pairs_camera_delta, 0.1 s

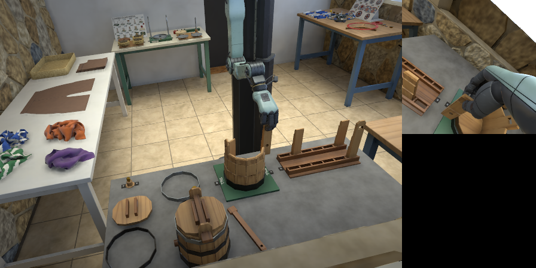R 310 -37 1269, 8 83 55, 23 52 -82, 5, tips 19 43 148, 31 67 150, 7 67 149, -14 52 68. Base. Camera 935, -8 -83 -56

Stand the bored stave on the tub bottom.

position x=-54 y=+7 z=+7 rotation rx=+0.6 ry=+1.0 rz=+0.7 grip=-5 thumb thumb_x=+4 thumb_y=+29 thumb_z=-12 index index_x=-3 index_y=-15 index_z=-6 middle middle_x=-1 middle_y=-13 middle_z=-7 ring ring_x=+0 ring_y=+0 ring_z=+0
